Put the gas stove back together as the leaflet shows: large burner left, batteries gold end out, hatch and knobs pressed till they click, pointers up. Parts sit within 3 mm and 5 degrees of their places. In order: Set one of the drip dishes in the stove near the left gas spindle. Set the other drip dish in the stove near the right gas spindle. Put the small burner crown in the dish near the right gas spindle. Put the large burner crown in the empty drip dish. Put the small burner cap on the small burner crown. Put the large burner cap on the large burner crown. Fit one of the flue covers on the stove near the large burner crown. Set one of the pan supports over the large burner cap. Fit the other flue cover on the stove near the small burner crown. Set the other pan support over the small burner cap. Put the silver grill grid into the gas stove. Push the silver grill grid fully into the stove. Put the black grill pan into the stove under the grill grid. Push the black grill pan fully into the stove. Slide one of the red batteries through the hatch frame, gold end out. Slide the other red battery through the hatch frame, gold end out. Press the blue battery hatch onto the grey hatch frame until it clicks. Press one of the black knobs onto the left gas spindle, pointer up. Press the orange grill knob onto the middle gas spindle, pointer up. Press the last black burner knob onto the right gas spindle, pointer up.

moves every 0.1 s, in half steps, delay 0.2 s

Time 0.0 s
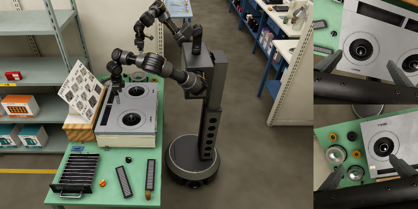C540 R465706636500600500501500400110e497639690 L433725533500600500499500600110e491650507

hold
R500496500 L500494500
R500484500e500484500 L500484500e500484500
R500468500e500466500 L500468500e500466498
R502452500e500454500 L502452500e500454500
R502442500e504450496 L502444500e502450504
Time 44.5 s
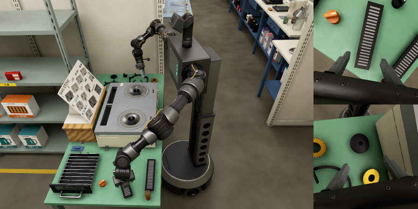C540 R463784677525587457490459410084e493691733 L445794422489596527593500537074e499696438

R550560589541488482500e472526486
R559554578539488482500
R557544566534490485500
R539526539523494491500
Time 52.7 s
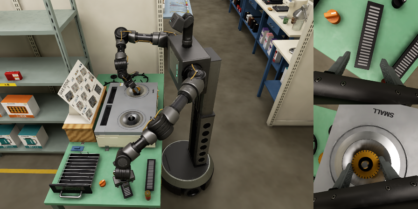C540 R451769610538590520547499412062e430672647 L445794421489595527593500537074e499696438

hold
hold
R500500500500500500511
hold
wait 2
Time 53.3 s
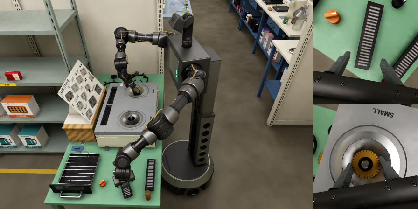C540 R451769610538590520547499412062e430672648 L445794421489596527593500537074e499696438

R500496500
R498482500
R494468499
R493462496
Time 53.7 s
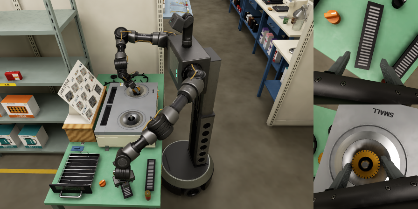C540 R451769610538590520547499412073e430672648 L445794421489596527593500537074e499696438

R490462506496498499529
R481466539480488496500
R475474578464480494500
R472482602456476495500e540486656
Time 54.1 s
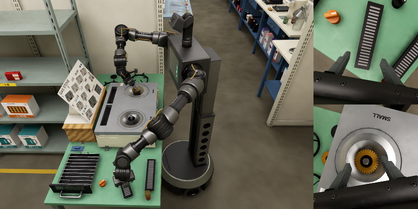C540 R449762610538591519547498412073e431667649 L445794421489595527593500537074e499696438

R474490609454474496500e552494655
R479502604456472503500e559506640
R484512601458472507500e568530638
R487526597461472512500e574544631
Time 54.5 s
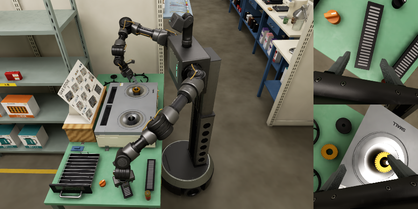C540 R444758628540592499560473425102e438664678 L445794422489596527593500537074e499696438

R489542596464472517500e576550613
R492560592466470523500e577556599
R494572585469468528500e575560586
R492582572474468535500
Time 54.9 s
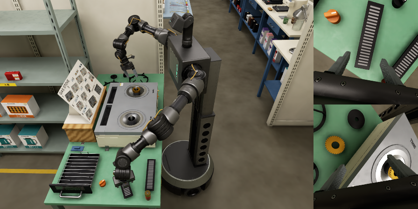C540 R441763648535592480575460448102e453671705 L445794421489595528593500537074e499696438

R491590559477468538500
R490598547478468542500
R486600536482470543500
R484596527487474542500
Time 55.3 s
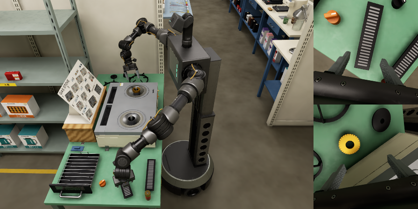C540 R440780663520593468592471474102e467683719 L445794422489596527593500537074e499696438

R484580517490478537500
R490546506493486523500
hold
hold
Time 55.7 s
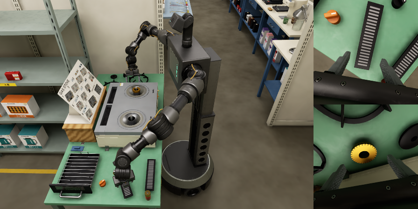C540 R437799670501592460600496494102e473691723 L445794422489596527593500537074e499696438

hold
hold
hold
R500518490
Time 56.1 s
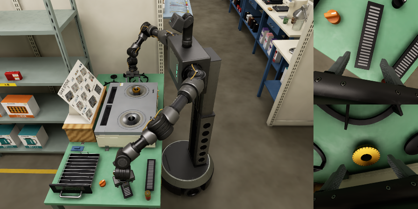C540 R436801670498591459600500497102e474693723 L445794421489596527593500537074e499696438

R500534480
R499544477
R498540479
R499534485
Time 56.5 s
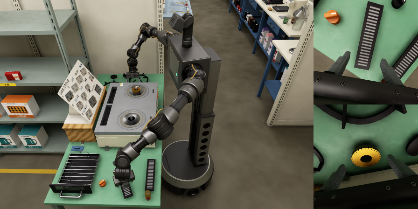C540 R436804668498591459600500497102e472694722 L445794422489596527593500537074e499696438

R502524490
R501512494
R500504498
hold
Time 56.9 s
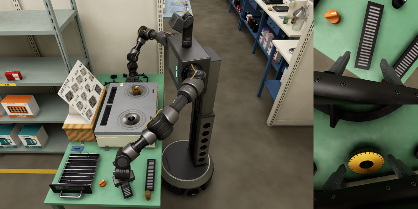C540 R436811664498591459600500497102e468699718 L445794422489596527593500537074e499696438

R500500500
hold
R500500500500500500460
R500500500500500500460
R500500500500500500460
R500500500500500500460
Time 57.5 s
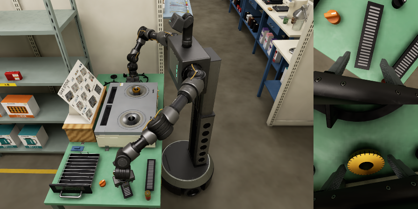C540 R436812664498591459600500497102e468699718 L445794422489596527593500537074e499696438

R500498500500500500460
R500498500500500500490
R500480498500500498490
R502448498498498498490
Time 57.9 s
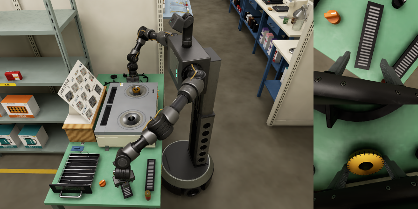C540 R436812664498591459600500497080e468699718 L445794422489596527593500537074e499696438

R506414493495496495500
R513394487492490492500
R517386479490488490500
R518384473488486487500
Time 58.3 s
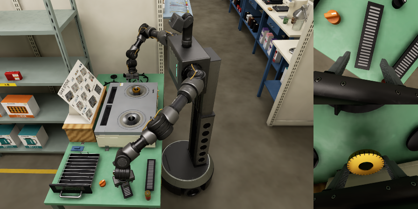C540 R437800663501590457600498499080e471695721 L445794422489596527593500537074e499696438

R515386467487486487500
R514386462486486489500
R513388458488486489500
R514392454490486490500
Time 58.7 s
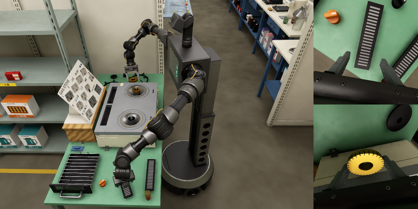C540 R440779659511587451599491507080e475687725 L445794422489596527593500537074e499696438

R512392445490488490500e483464486
R509398439490488492500
R507402432489488494500
R506408426491488494500
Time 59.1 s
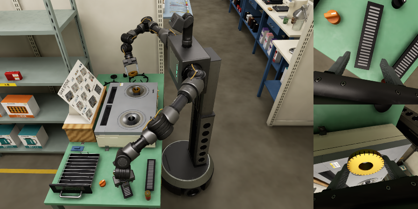C540 R442755648522581446597485518080e475681724 L445794422489596527593500537074e499696438

R506414417493490494500
R505422413493490496500
R504432407494492499500e452468457
R501438400494492499500e446464445
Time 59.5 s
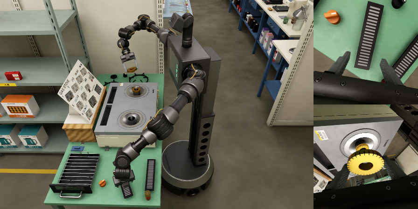C540 R443738634529578444595483525080e467675719 L445794422489596527593500537074e499696438

R500448396496492501500
R499458391498492502500
R500470389499492504500
R498480387499492504500
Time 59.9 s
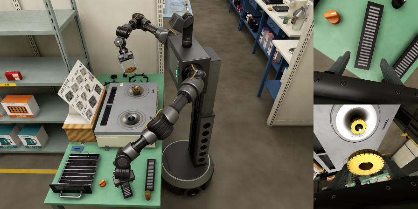C540 R444726614533576443593483532080e457668708 L445794422489596527593500537074e499696438

R498492387501494506500e442482401
R498502389503496507500e447482396
R500512387502494509500e452486391
R500520387504494509500e456494384
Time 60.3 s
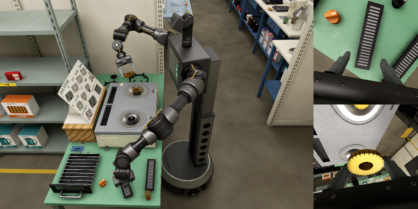C540 R444722591534577446592486537080e444664689 L445794422489596527593500537074e499696438

R499532391504494509500e463502379
R501540394506496510500e471502381
R501548400506496511500
R505556403507496514500
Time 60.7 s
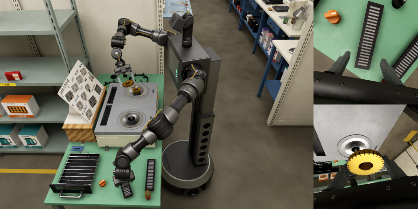C540 R444727566532581450591490541080e434662666 L445794421489596527593500537074e499696438

R506564407509496514500
R507570411510496512500
R507576420510496512500
R509578430510496512500e513526394
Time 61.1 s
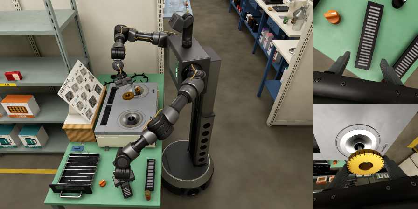C540 R445738546526586456590495543080e431664641 L445794421489596527593500537074e499696438

R508572444508496512500
R507558459506496510500
R506540475505498507500
R502520490
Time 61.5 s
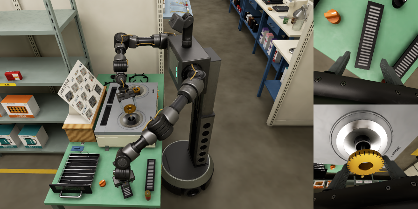C540 R447752533522590462589498546080e433670619 L445794421489596527593500537074e499696438

hold
hold
hold
hold
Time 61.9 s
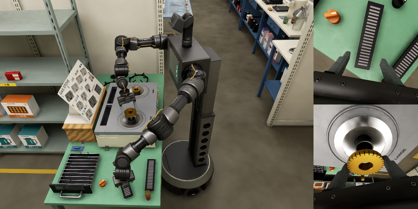C540 R448757529519591464588500547080e435673613 L445794421489596527593500537074e499696438

hold
R502516500
R504532501
R504544501500500498500
R502542502
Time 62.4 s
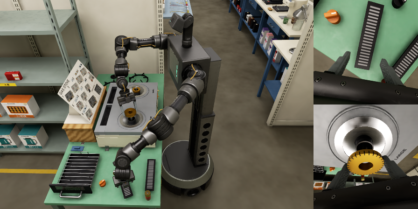C540 R448758529519591464588500547080e434674613 L445794421489595527593500537074e499696438

R500528502
R500510500
hold
hold
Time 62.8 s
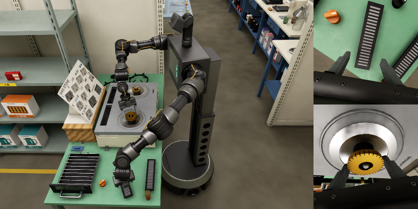C540 R448766529520591464588499547080e434680612 L445794421489596527593500537074e499696438

hold
R500500502
R500504502
R500508502
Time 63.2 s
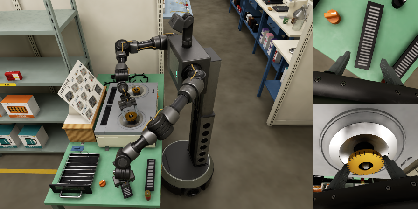C540 R448766529520591464588499547080e434680612 L445794421489596527593500537074e499696438

R502508500
R502508500
R502508500
R500510502
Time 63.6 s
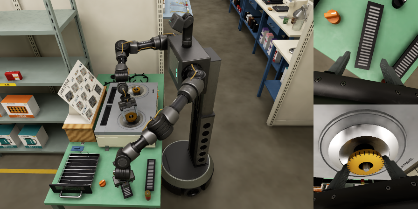C540 R448768529520591464588499547080e434681612 L445794421489596527593500537074e499696438

R500508502
R500506502
hold
R500498500
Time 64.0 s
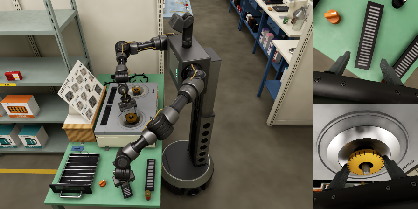C540 R448770529520591464588499547080e434682612 L445794421489596527593500537074e499696438

hold
hold
hold
hold
hold
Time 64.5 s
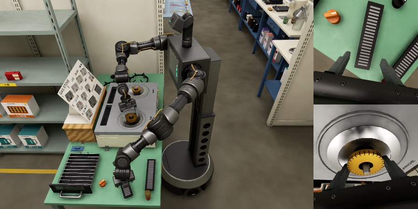C540 R448770529520591464588499547080e434682612 L445794421489596527593500537074e499696438

R500500502500500500511
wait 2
R502500500
R502498500
R500488502 L499516504
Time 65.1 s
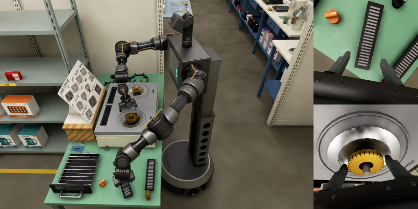C540 R448770529520591464588499547091e434682612 L445794421489596527593500537074e499696438

R497472505 L498536510
R496462507 L495548513
R495458511 L495548513
R490454535503498505500 L495548513
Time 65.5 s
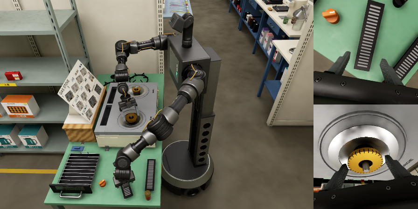C540 R448767530520591464589499547091e434681613 L445798422489595528593500537074e498699439

R480446565504496509495 L495546511
R474446591506494511500e491438572 L495538511
R472454602508494510500e493442578 L497528512
R472466609508494510500e497450581 L498516508
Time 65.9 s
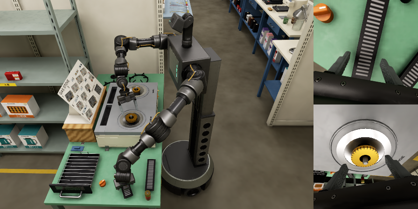C540 R446758536517592466588501548091e433673619 L444808425489595528593500537074e495707443

R472476609508494510500
R470484608508492510500
R468490608510492510500
R468494610510494510500
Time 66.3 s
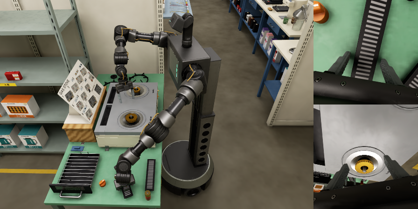C540 R440750558511595471586506551086e432662636 L443812426489595528593500537074e494710445

R470500610510494510500e512478578
R470504610508494510500e515480579
R468506608508492510500
R468508610510492510500
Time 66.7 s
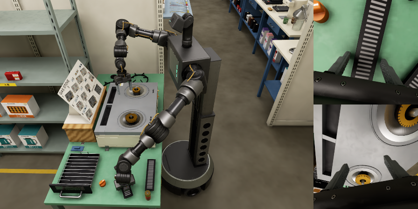C540 R433749580505597477582509556086e433658653 L444812426489595527593500537074e494710445

R468512610510494508500
R468516608510494510500
R468518608510494510500e524504569
R468520608510492510500e525504563
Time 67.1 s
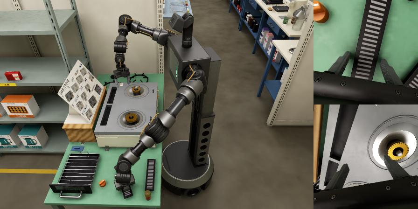C540 R427750603499599483579511561086e437657670 L444812426489596527593500537074e494710445

R469520606510492508500
R468522608510494510500
R469526606510494510500e529530566
R469528606512494511500e528540561
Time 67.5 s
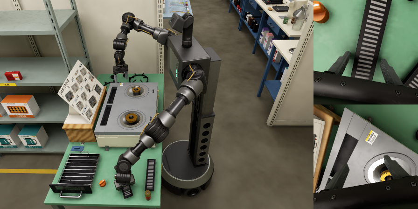C540 R421754622494599489575512565086e442659684 L444811426489596527593500537074e494710445

R467530605512492509500e530550562
R467532605510492508500
R467534603510494508500
R468536601512494511500
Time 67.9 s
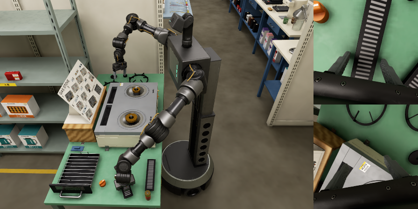C540 R414760646487599497570512570086e448666698 L444812426489596527593500537074e494710445

R468538601512494511500e535542547
R468540601512492511500e534538542
R468542601512494509500e528534533
R466544599512494509500e522524523
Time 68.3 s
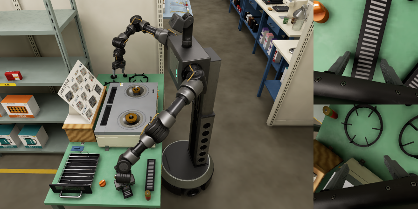C540 R408767665482598502567511574086e455674708 L444812426489596527593500537074e494710445

R467548595510494508500e520528521
R465550595512492509500e520540521
R465550593512492509500e515538516
R465556593512492509500
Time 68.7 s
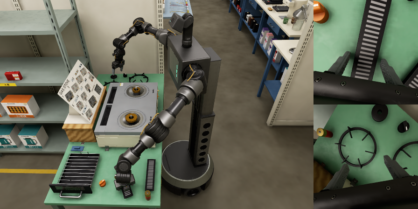C540 R401776686476597509562508578086e460680713 L444812426489596527593500537074e494710445

R464558590512494509500
R465562585512494509500
R465562576512494509500e492548488
R470560563510494508500
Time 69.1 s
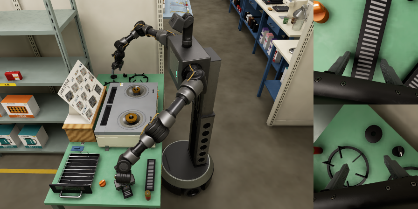C540 R393788707469594517557504582086e462688715 L444811426489596527593500537074e494710445

R475552550508494508500
R484532527505496505500
R492512508
hold
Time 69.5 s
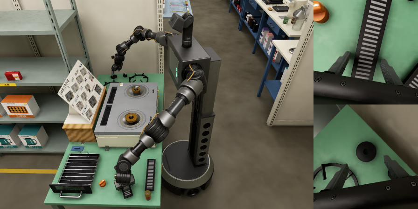C540 R387800721464590523554500584086e460697712 L443812426489596527593500537074e494710445

hold
hold
hold
L500500500500500500460
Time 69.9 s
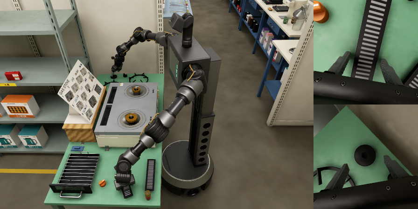C540 R386802723463590523553500585086e459698711 L444812426489596527593500537074e494710445

L500500500500500500460
L500500500500500500460
L500500500500500500460
L500498500500500500490
